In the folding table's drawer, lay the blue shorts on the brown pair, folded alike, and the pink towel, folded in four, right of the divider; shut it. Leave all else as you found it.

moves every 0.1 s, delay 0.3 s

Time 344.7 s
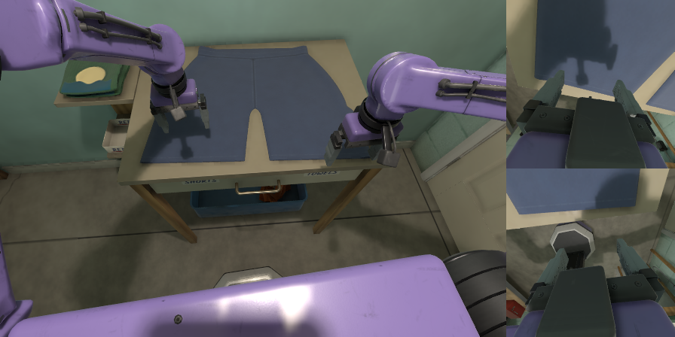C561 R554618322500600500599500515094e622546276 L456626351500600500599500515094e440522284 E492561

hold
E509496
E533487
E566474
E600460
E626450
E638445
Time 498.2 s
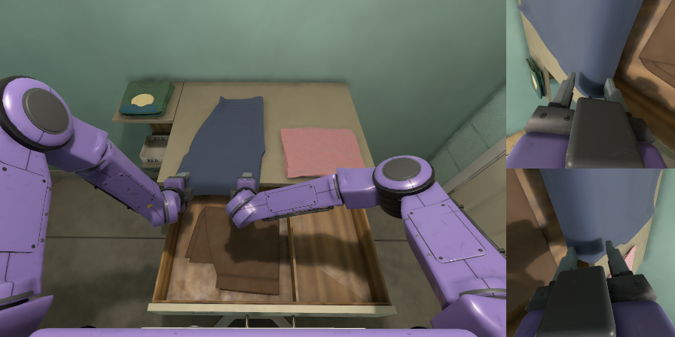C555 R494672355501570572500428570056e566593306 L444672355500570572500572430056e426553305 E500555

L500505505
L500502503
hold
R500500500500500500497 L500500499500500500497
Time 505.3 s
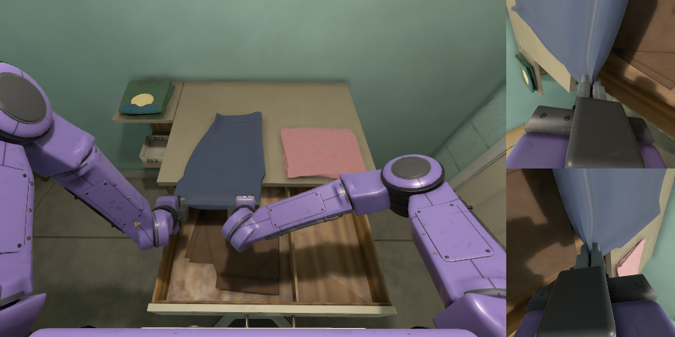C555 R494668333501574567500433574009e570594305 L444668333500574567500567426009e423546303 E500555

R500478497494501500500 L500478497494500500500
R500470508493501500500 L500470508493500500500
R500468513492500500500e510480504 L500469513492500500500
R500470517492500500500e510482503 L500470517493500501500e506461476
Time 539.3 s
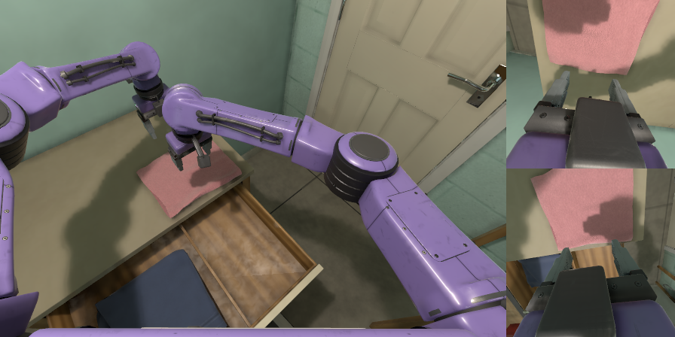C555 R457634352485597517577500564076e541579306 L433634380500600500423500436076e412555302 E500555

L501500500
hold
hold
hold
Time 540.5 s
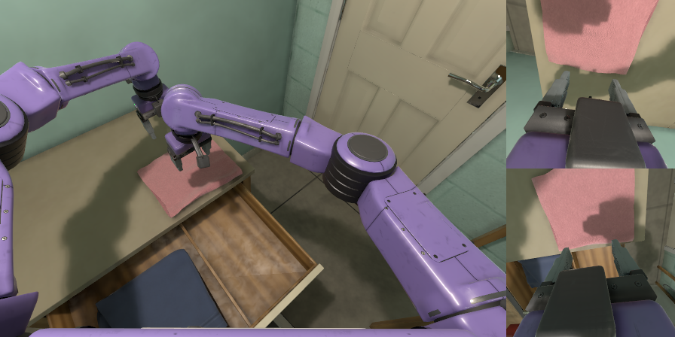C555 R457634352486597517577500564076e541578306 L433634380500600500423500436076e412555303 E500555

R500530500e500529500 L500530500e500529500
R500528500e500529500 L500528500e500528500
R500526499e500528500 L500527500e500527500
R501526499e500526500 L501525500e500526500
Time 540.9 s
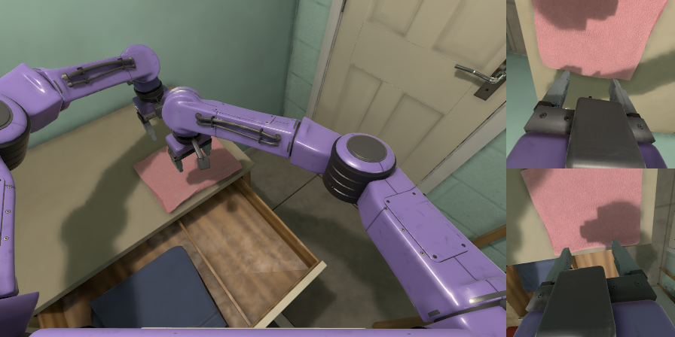C555 R457635352486597517577500564076e541578306 L433636380500600500423500436076e412555302 E500555

R501522500e501523500 L501522500e499524500
R501516500e500519500 L500515500e499519499
R500507500 Le499512499
hold
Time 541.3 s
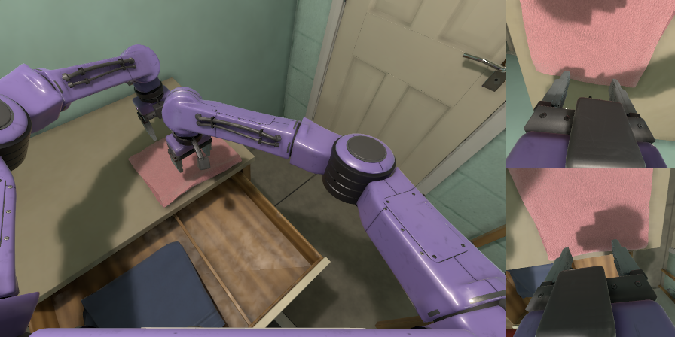C555 R457636352486597517577500564076e541580306 L433636380500600500423500436076e412556302 E500555

hold
L501500499
hold
R500501500
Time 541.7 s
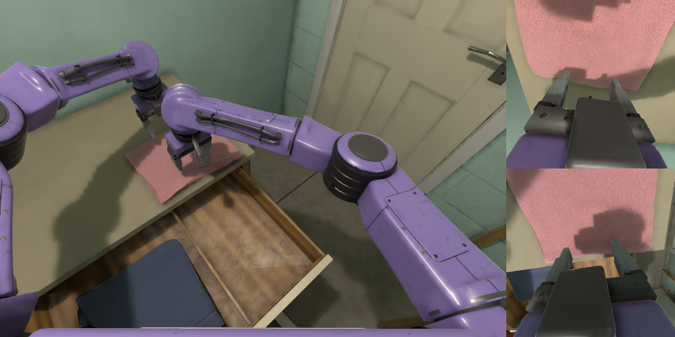C555 R457633352486597517577500564076e541579306 L433634380500600500423500436076e412555302 E500555

R501505500 L501505501
R502514500 L502514502
R503522500 L503523503
R503526500 L502527502
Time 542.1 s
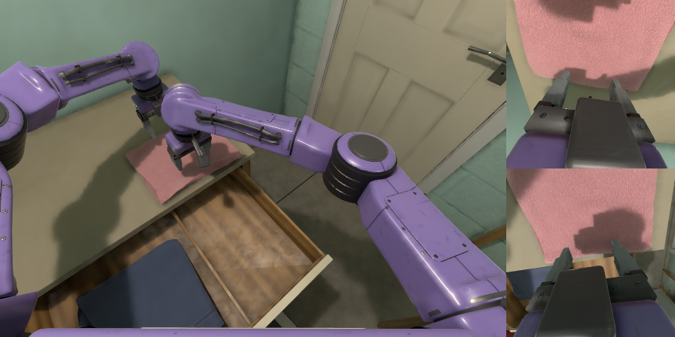C555 R457634352486597517577500564076e541579306 L433634380500600500423500436076e412556302 E500555

R502525500 L501526501
R500520500 L500521500
R500516500 L500515500
R500511500 L500511500
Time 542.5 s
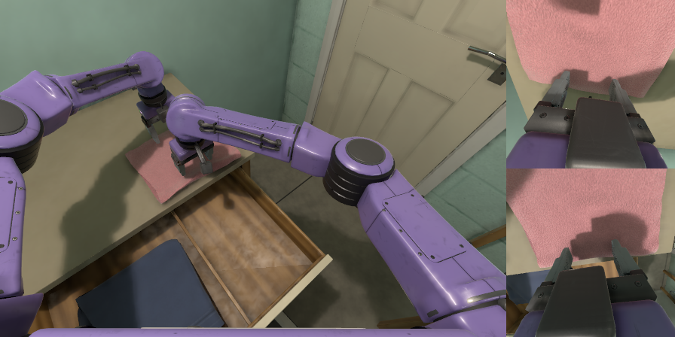C555 R458642352486597517577500564076e541582305 L434643381500600500423500436076e414560304 E500555

R500507500 L500507500
hold
R500502500
hold
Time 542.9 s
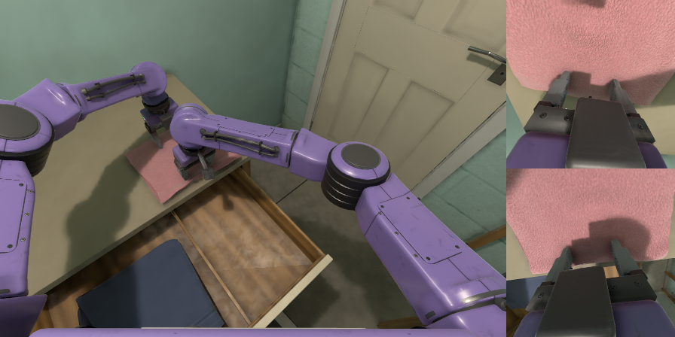C555 R458646352486597517577500564076e541584305 L434647381500600500423500436076e415563305 E500555

hold
L500502500
hold
R500502500e500505499 L500503500
R500503500 L500504500
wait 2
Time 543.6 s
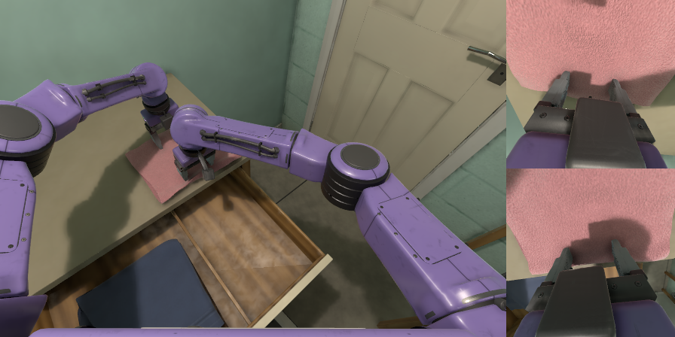C555 R458647352486597517577500564076e540584305 L434647381500600500423500436076e415563305 E500555

hold
R500503500500500500490 L500504500500500500492
R500503500500500500490
R500503501500500500504
R500503501
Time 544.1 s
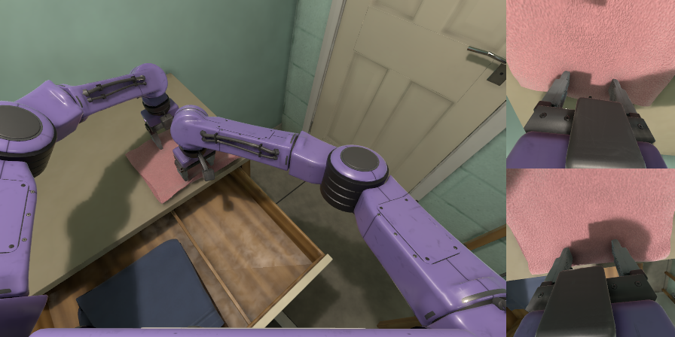C555 R458647352485597517577500564074e540585305 L434647381500600500423500436076e415563305 E500555

R500503501500500500490 L500503500499500500494
R500503501500500500490
hold
R500503501500500499504
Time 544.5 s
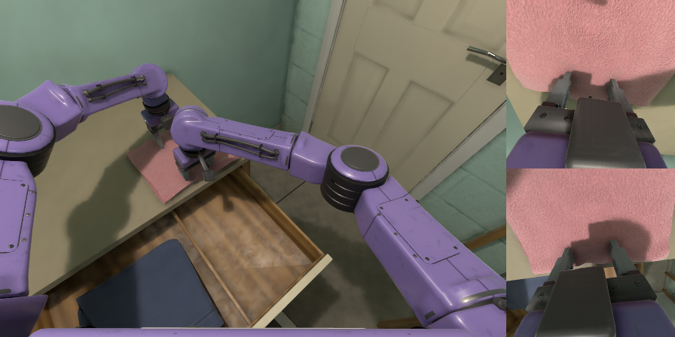C555 R458647352485597517577500564069e541585305 L434647381500600501423500436063e415563305 E500555

R500503501500500499497 L500504500500500500494
hold
hold
hold
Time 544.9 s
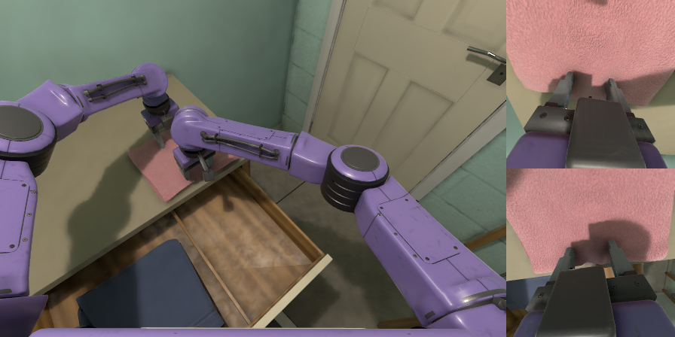C555 R458647352485597518577500564064e540585305 L434647381500600500423500436057e415563305 E500555

R500503501500500500492 L500503500499500500493
hold
hold
hold
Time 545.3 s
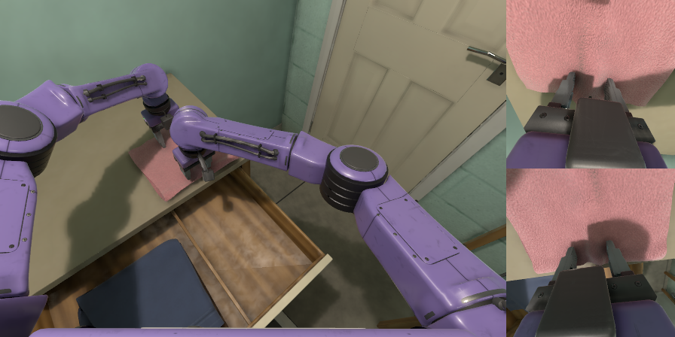C555 R458647352486597518577500564050e540585305 L434647381500600501423500436050e415563305 E500555

R500503501500500500494 L500504500500500500494
hold
hold
hold
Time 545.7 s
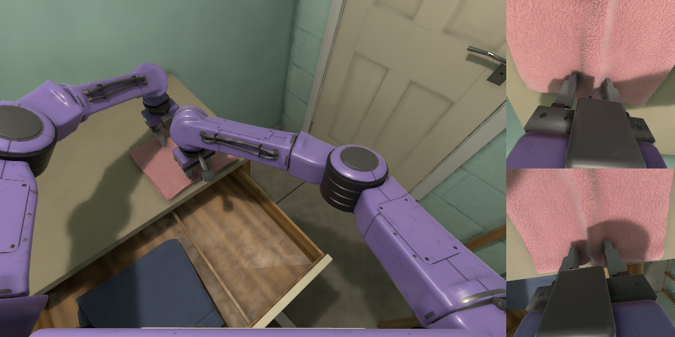C555 R458647352486597518577500564045e540585305 L434647381500600500423500436045e415563305 E500555

R501503501500500500494 L500504500499500500494
hold
hold
hold
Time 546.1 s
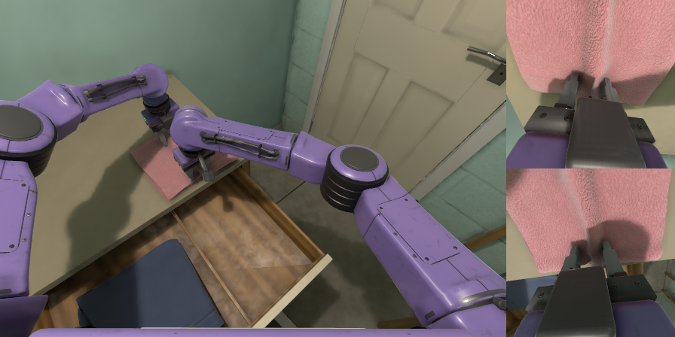C555 R458647352485597518577500564039e540585305 L434647382500600501423500436039e415563305 E500555

R500503501499500499493 L500503500500501500493
hold
hold
R500503501500500500500 L499504500
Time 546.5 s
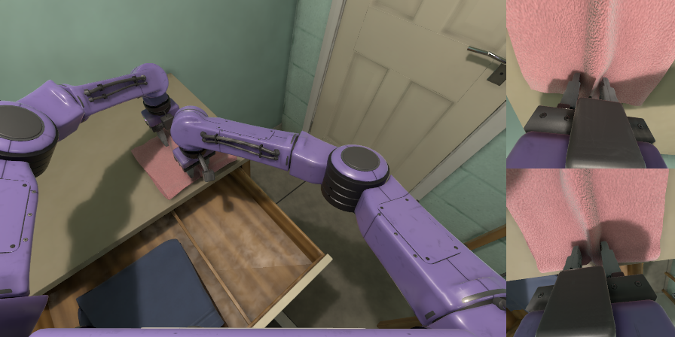C555 R458647352485597518577500564033e541585305 L434647381500600500423500436032e415563305 E500555

hold
R500503501500500500493 L500504500499500500494
hold
hold
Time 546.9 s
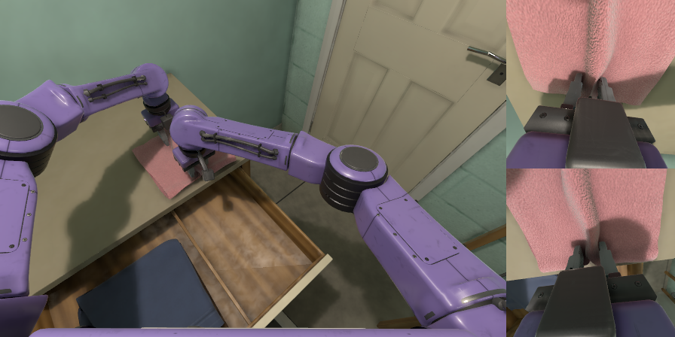C555 R458647352486597517577500564033e540585305 L434647381500600500423500436032e415563305 E500555

hold
L500504500500500500500
hold
hold
R500501501 L500501501
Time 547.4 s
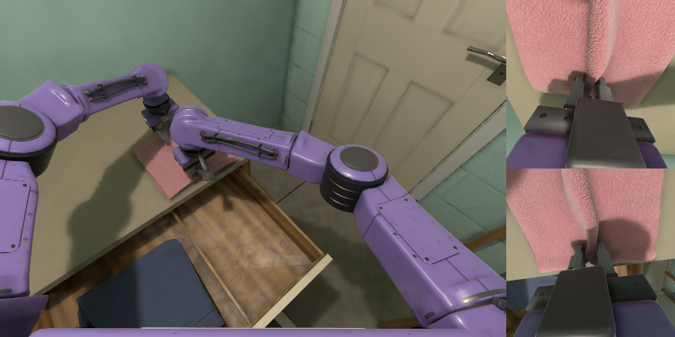C555 R458647352486597517577500564027e540585305 L434647381500600500423500436027e415563305 E500555

hold
hold
hold
hold
R500502501500500500494 L500503501500500500494
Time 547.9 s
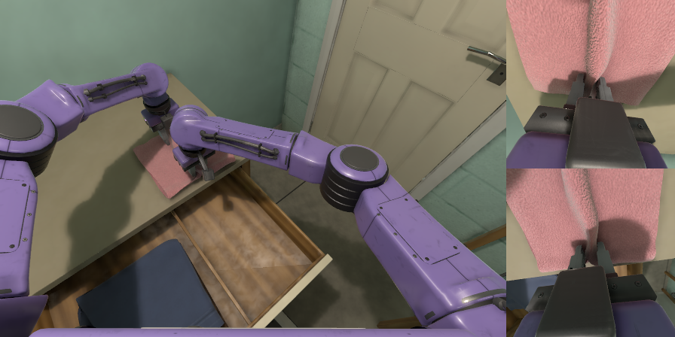C555 R458647352486597517577500564027e540585305 L434647381500600500423500436027e415563305 E500555

R500503501500500500490 L500503501500500500490
R499503500500500500490 L500503500500500500490
R499503500500500500491 L499503500500500500491
R500503500500500500493 L499503501500500500494
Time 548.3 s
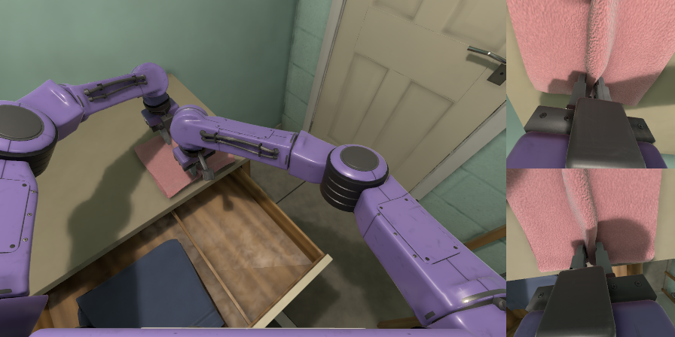C555 R458647352486597517577500564019e540585305 L434647381500600500423500436017e415563305 E500555

R500503500500500500493 L499503501500500500495
R501503501499500500494 L499503501500500500495
R501503501499500499494 L499503501500500500495
R501504501499500499494
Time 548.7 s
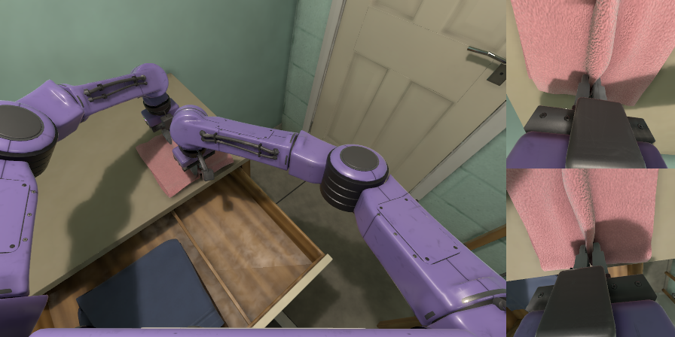C555 R458647352485597518577500564012e540585305 L434647381500600500423500436009e415563305 E500555

hold
hold
R501491500 L499490500
R502478499500499500500 L500477500
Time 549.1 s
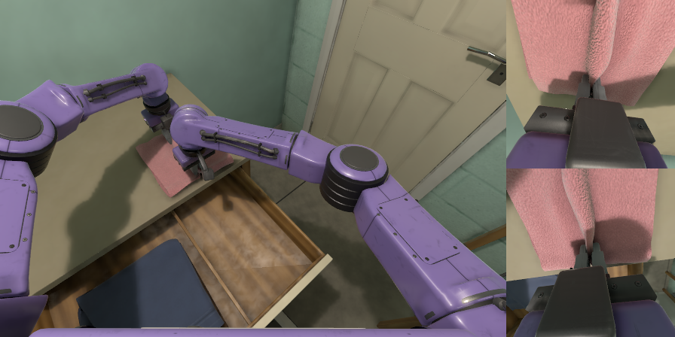C555 R458647352485597517577500563011e540585305 L434647382500600500423500436009e415563305 E500555

R502466498e507484505 L500466499
R503461496e509485504 L502461497
R504461495 L503460495
R504462495 L503460496
R504463495500500499500 L503462496
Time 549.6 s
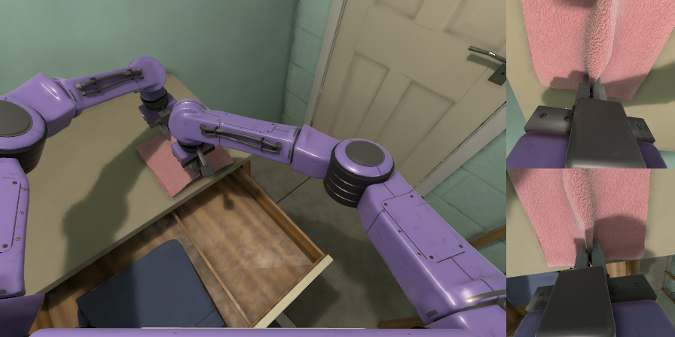C555 R458639351485597517577501564011e543580306 L434640381500600500423500436009e414557303 E500555

R505464495e507483502 L504463495
R508467492 L508466493
R513472490 L512471490
R519480486 L518479486
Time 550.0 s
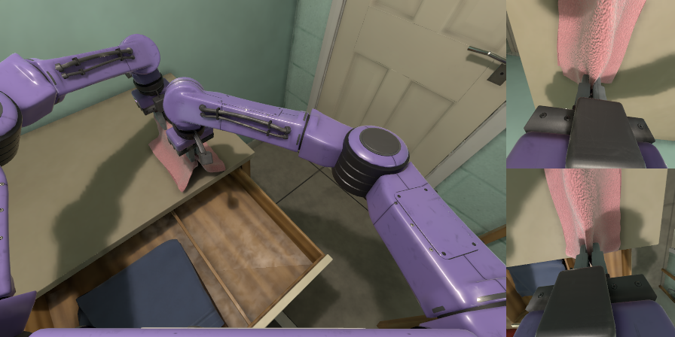C555 R460626350485597517577500564011e545574307 L435627379500600500423500436009e412550301 E500555

R524487483 L524486483
R528492480e534496503 L528491480
R530494478e535498502 L530493479
R532496478 L531494478e502488495
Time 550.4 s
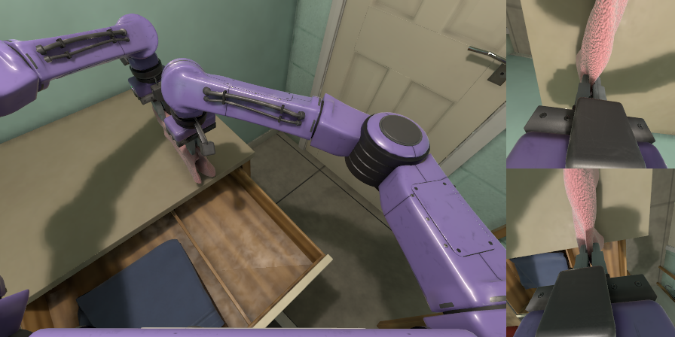C555 R464616346485597518577500564011e553569309 L440618376500600500423500436009e412544298 E500555

R532497478 L531495478e503489495
R532497478 L531496478e504491495
R531495478 L531495478e506489496
R531497477 L531495478
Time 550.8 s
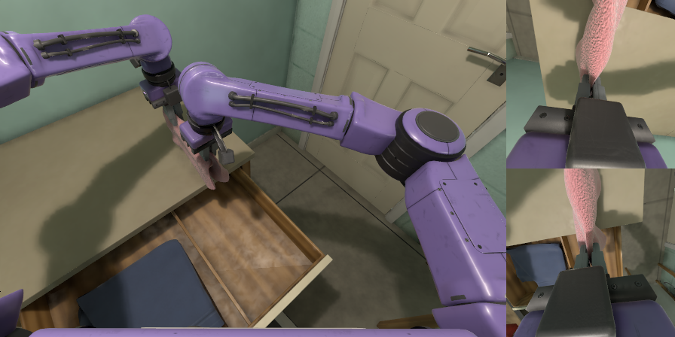C555 R476615338485597518577500564011e565569309 L452616368500600500423500436009e413539296 E500555

R532498477 L532497478
R532501478 L532499479
R532502479 L532501480
R532504480 L532503480
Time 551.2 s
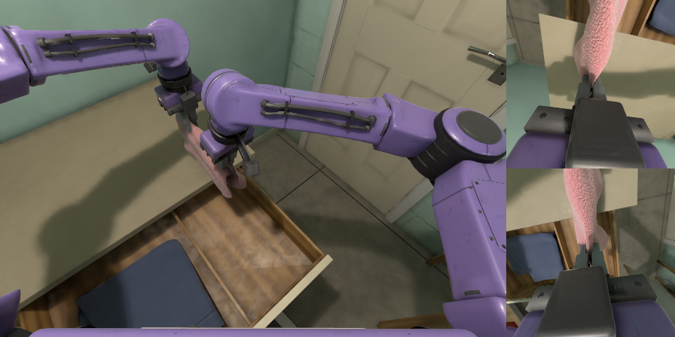C555 R485613332485597518577500564011e578568307 L461614361500600500423500436009e415535295 E500555

R532505480e531504488 L532505480
R532506480 L532505480
R533506480 L532506480
R532506480 L532506480
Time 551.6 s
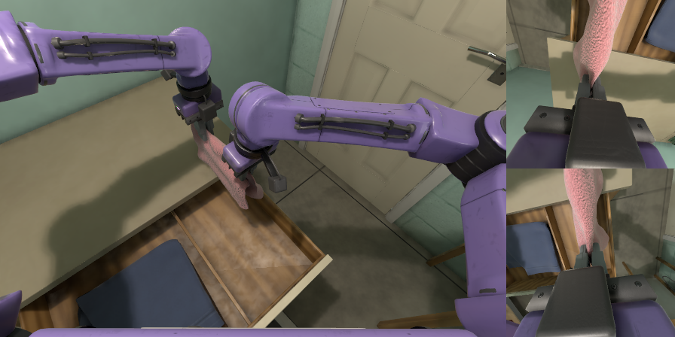C555 R497614325485597518577500564011e589567303 L472615354500600500423500436009e420532295 E500555

R532507480e531504481 L532506480e518499502
R532506480e532505479 L532505480
R532506480e532505477 L532505481
R532506480e532506475 L532505481
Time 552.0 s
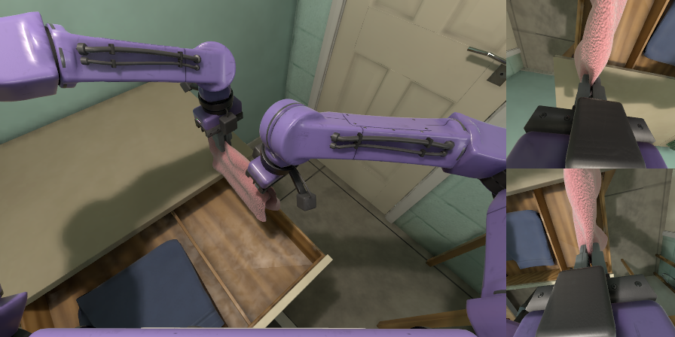C555 R508617318485597518577500564011e600569297 L483618347500600500423500436009e426531295 E500555

R532506480 L532506480
R533507479 L532506480
R531506480 L530506481
R521504486 L521504487
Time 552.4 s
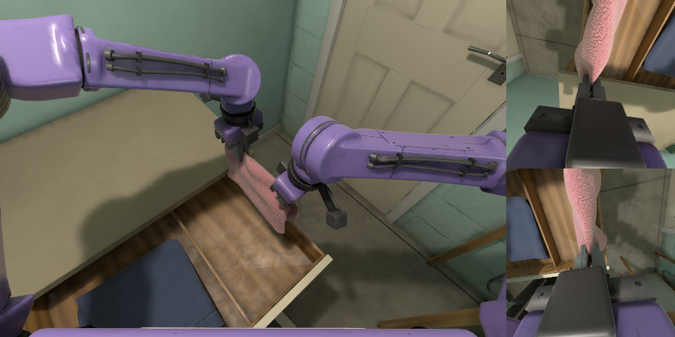C555 R520619310485597518577500564011e612571289 L496620339500600500423500436009e433530296 E500555

hold
hold
R500500500
R500500500 L499499500
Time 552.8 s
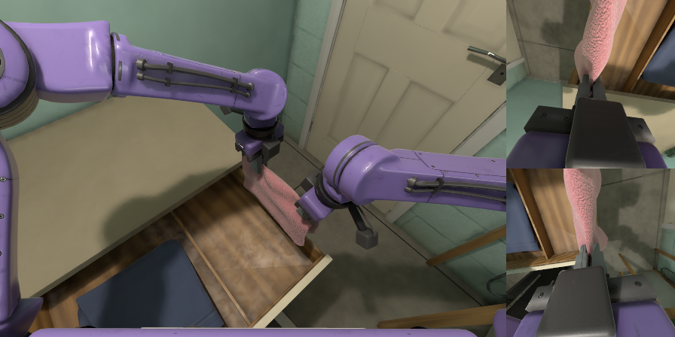C555 R528620305485597518577500564011e618571280 L504621335500600500423500436009e439530296 E500555

hold
hold
hold
hold
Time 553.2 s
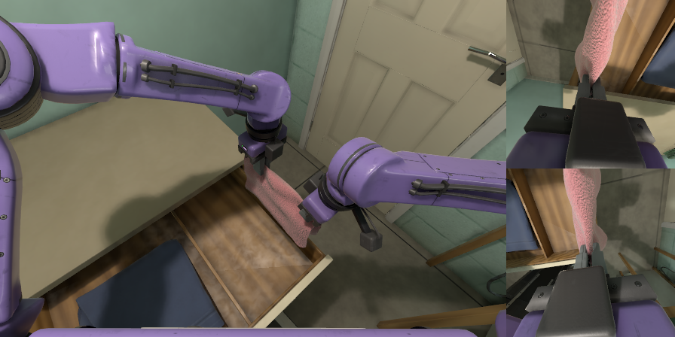C555 R529620305485597517577500564011e619571280 L504621334500600500423500436009e439530296 E500555

hold
hold
hold
hold
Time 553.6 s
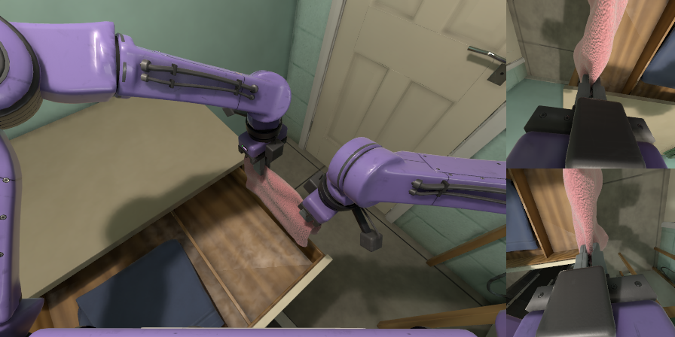C555 R529620305485597517577500564011e619571280 L504621334500600500423500436009e439530296 E500555

hold
hold
hold
hold
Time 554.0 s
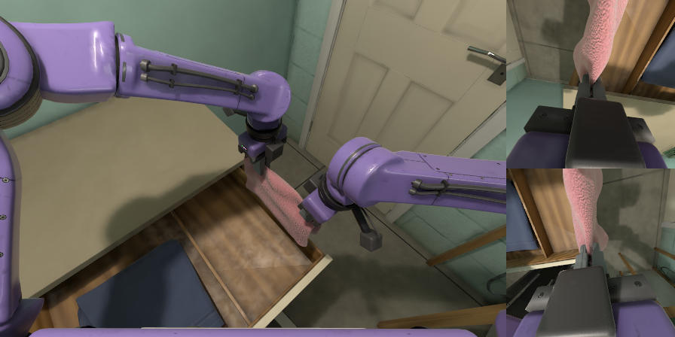C555 R529620305485597517577500564011e619571280 L504621334500600500423500436009e439530296 E500555

hold
hold
hold
hold
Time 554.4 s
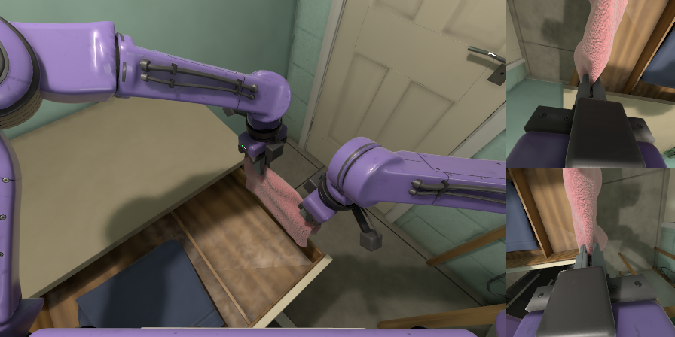C555 R529620305485597517577500564011e619571280 L504621334500600500423500436009e439530296 E500555

hold
hold
hold
hold
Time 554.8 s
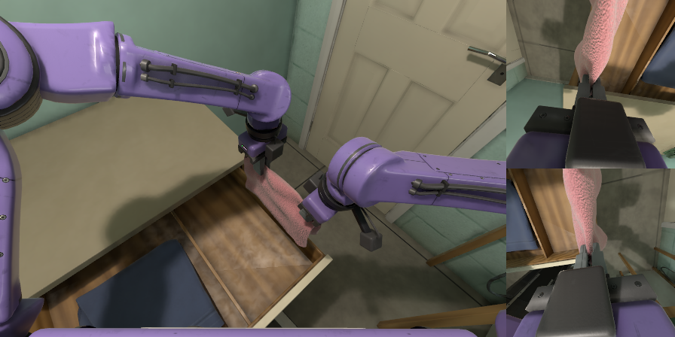C555 R529620305485597517577500564011e619571280 L504621334500600500423500436009e439530296 E500555

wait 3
R506502505 L505502506
R511505510 L510505512
R515508515 L514507516
R516509516 L516508517
R516509515 L515508516
R515509514 L513509515
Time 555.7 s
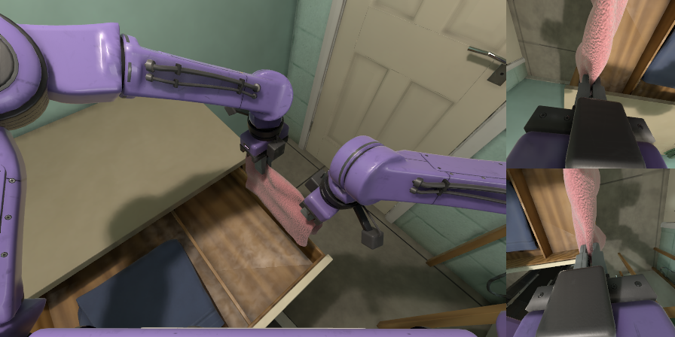C555 R531622308485597517577500564011e621572278 L507622337500600500423500436009e442532297 E500555

R512511512 L511512512
R510515509e504509493 L508515510
R507519506e501511496 L506518507
R505520503 L503520504
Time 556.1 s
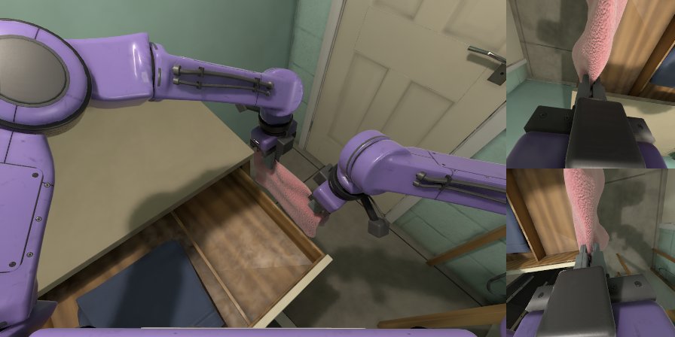C555 R536624313485597517577500564011e623573274 L511625342500600500423500436009e448538300 E500555

R500520500 L499520500
R496519496 L494519496
R492517492 L490516493
R488515489 L487514490
